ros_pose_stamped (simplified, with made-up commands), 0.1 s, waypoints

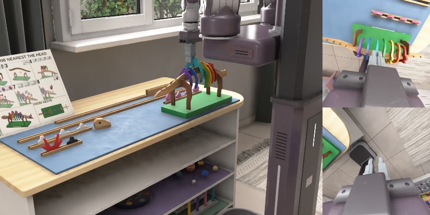R 145 -441 1008, 0 0 -100, -47 -88 0, 16. L 348 -13 951, 0 1 -100, -1 -100 -1, 5. Base. Camera -695 1237 1280, 66 -68 -31, -72 -69 -2
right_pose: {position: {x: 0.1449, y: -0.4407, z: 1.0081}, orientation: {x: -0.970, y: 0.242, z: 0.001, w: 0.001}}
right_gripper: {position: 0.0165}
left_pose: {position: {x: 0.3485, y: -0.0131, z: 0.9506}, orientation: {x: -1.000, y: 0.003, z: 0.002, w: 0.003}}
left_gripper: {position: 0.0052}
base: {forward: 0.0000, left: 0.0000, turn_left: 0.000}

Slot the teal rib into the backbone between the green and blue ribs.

right_pose: {position: {x: 0.1443, y: -0.4406, z: 1.0082}, orientation: {x: -0.970, y: 0.242, z: 0.002, w: 0.000}}
left_pose: {position: {x: 0.3481, y: -0.0127, z: 0.9478}, orientation: {x: -1.000, y: 0.003, z: 0.001, w: 0.002}}
left_gripper: {position: 0.0002}
base: {forward: 0.0000, left: -0.0004, turn_left: 0.000}
